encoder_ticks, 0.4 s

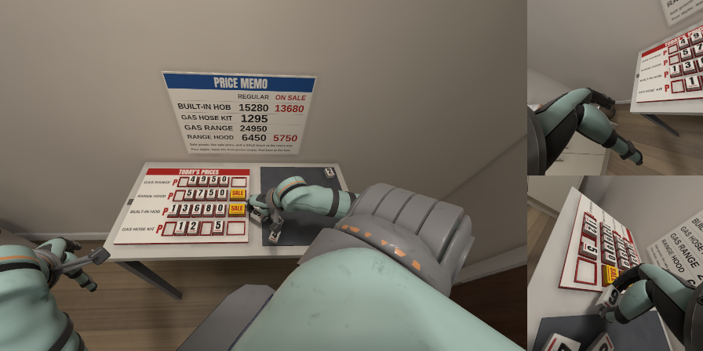R joints -20 51 -9 138 45 -74 50, 291 -297 69, -1 0 -100, 99 15 -1, 36, tips 13 16 104, 18 63 105, 3 64 105. L joints 26 -7 -21 130 57 -164 91, 395 81 218, 0 0 -100, -100 0 0, 81, tips 13 10 103, 18 -89 104, 3 -90 105. Torso joints 306. Base. Head -47 47. Camera 77 -61 632, 42 -50 -76, -73 -69 4
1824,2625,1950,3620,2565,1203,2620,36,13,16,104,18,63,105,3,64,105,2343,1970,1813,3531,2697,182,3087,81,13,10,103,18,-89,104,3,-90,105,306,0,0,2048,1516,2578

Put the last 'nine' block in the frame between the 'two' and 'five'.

2056,2213,1791,3521,2320,683,3058,21,14,24,103,17,57,104,3,62,104,2345,1963,1815,3532,2699,173,3090,81,13,10,103,18,-89,104,3,-90,105,305,0,0,2048,1516,2578
